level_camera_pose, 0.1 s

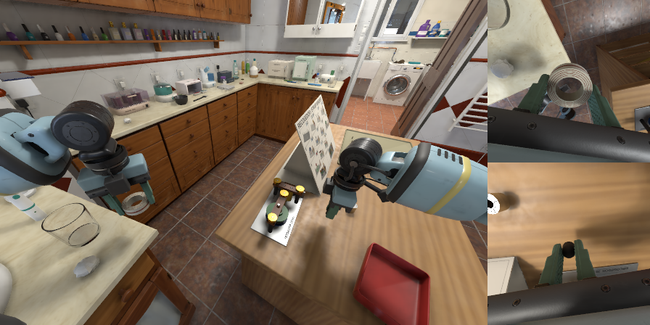R 268 423 308, -1 100 0, -42 0 -91, 18. L -268 326 260, 1 100 0, 86 -1 51, 56. Base. Head 9 37. Camera 487, 0 60 80, 100 0 0
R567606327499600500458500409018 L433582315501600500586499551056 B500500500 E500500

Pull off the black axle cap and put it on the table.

R578610326500600500442500419008 L433582315501600500586499551048
